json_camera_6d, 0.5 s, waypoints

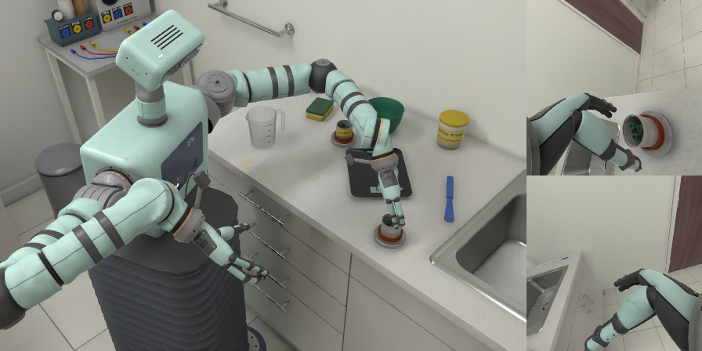R -17 135 992, 75 12 65, 32 79 -52, 81, tips 13 -10 103, 18 89 104, 3 90 105. L 322 89 1348, 31 71 64, -12 -64 76, 75, tips 12 5 104, 20 -83 106, 6 -82 106. Base. Camera 1031, -4 -77 -64
{"right": {"position": [-0.017, 0.135, 0.992], "rotation": [0.581, -0.596, -0.554, 0.321, 0.794, -0.516], "gripper": 0.081, "thumb": [0.013, -0.010, 0.103], "index": [0.018, 0.089, 0.104], "middle": [0.003, 0.090, 0.105]}, "left": {"position": [0.322, 0.089, 1.348], "rotation": [-0.944, 0.309, 0.113, -0.117, -0.637, 0.762], "gripper": 0.075, "thumb": [0.012, 0.005, 0.104], "index": [0.020, -0.083, 0.106], "middle": [0.006, -0.082, 0.106]}, "base": [0.000, 0.000, 0.000]}

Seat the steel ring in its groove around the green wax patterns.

{"right": {"position": [-0.018, 0.135, 0.992], "rotation": [0.581, -0.596, -0.555, 0.322, 0.794, -0.516], "gripper": 0.081, "thumb": [0.013, -0.010, 0.103], "index": [0.018, 0.089, 0.104], "middle": [0.003, 0.090, 0.105]}, "left": {"position": [0.275, 0.020, 1.327], "rotation": [-0.944, 0.309, 0.113, -0.117, -0.637, 0.762], "gripper": 0.075, "thumb": [0.012, 0.005, 0.104], "index": [0.020, -0.083, 0.106], "middle": [0.006, -0.083, 0.106]}, "base": [0.000, 0.000, 0.000]}
